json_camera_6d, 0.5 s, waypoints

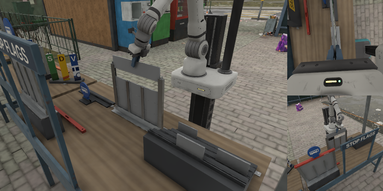R -49 -164 962, -28 67 69, 68 -37 63, 6. Base. Camera 1415, -3 -88 -48
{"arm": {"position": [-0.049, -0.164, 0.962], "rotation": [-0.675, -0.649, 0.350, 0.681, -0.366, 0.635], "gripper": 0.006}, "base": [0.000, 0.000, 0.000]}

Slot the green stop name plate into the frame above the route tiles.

{"arm": {"position": [-0.047, -0.118, 0.986], "rotation": [-0.676, -0.649, 0.350, 0.680, -0.366, 0.635], "gripper": 0.000}, "base": [0.000, 0.000, 0.000]}
